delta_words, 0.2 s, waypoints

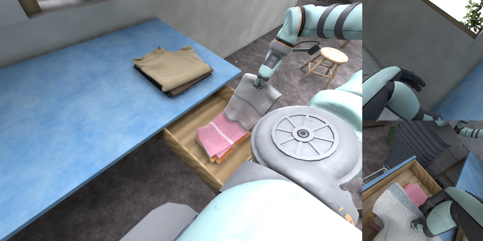R 319 396 462, 20 96 19, -70 27 -66, 3, tips 14 29 104, 18 45 105, 4 46 105. L -522 369 64, -48 71 52, 48 71 -52, 54, tips 13 -6 105, 18 -73 105, 3 -73 105. Base. Head -43 49. Camera 1356, 7 81 59, 100 -9 0

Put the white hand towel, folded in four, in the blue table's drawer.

R left 5 down 10 near 7 tipaway 1 close 3t505540475i497475484m500485492 L right 0 tipaway 0 close 1t500500500i500500500m500500500
